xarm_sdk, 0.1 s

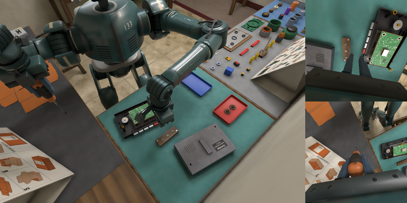R 291 -295 250, -3 0 -100, -3 100 0, 32. L 474 41 86, 0 0 -100, -100 -8 0, 18. Base. Camera 756 -77 676, -53 18 -83, 39 92 -5
right.set_servo_cartesian([291.3, -294.8, 250.0, -179.9, -1.6, -178.4])
right.set_gripper_position(243)
left.set_servo_cartesian([473.7, 40.9, 85.5, 179.9, -0.3, -85.3])
left.set_gripper_position(138)
base.move(0.0, 0.0, 0.0)

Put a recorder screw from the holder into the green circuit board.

right.set_servo_cartesian([291.5, -294.6, 250.4, -180.0, -1.7, -178.4])
right.set_gripper_position(4)
left.set_servo_cartesian([505.4, 52.9, 85.5, 180.2, -0.2, -85.3])
base.move(-0.2, 0.0, 0.0)
